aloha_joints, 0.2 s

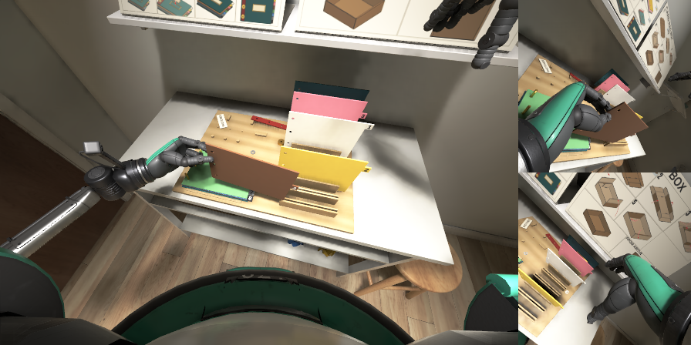R joints 109 76 -67 123 -94 94 -134, 413 -268 412, 0 0 -100, 100 0 0, 96, tips 15 -12 123, 21 106 124, 4 106 125, -13 107 122, -28 104 102. L joints -17 55 -5 119 141 -34 -9, 375 127 180, -13 -99 -7, -99 13 0, 0, tips 14 -41 123, 24 -52 125, 6 -53 125, -10 -41 57, -21 -41 52. Torso joints 303. Base. Head 1 52. Camera 103 2 526, 55 1 -83, 2 -100 0
[-0.289, 0.962, -0.094, 2.075, 2.460, -0.596, -0.155, 0.00, 0.014, -0.041, 0.123, 0.024, -0.052, 0.125, 0.006, -0.053, 0.125, -0.010, -0.041, 0.057, -0.021, -0.041, 0.052, 1.899, 1.320, -1.171, 2.140, -1.634, 1.644, -2.343, 1.00, 0.015, -0.012, 0.123, 0.021, 0.106, 0.124, 0.004, 0.106, 0.125, -0.013, 0.107, 0.122, -0.028, 0.104, 0.102, 0.303, 0.000, 0.000, 0.000, 0.024, 0.915]

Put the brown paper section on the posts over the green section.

[-0.302, 0.947, 0.030, 1.961, 2.462, -0.762, -0.108, 0.00, 0.023, -0.087, 0.090, 0.017, -0.027, 0.110, 0.004, -0.028, 0.108, -0.010, -0.042, 0.056, -0.021, -0.042, 0.051, 1.901, 1.318, -1.170, 2.139, -1.634, 1.646, -2.343, 1.00, 0.015, -0.012, 0.123, 0.021, 0.106, 0.124, 0.004, 0.106, 0.125, -0.013, 0.107, 0.122, -0.028, 0.104, 0.102, 0.302, 0.000, 0.000, 0.000, 0.025, 0.914]
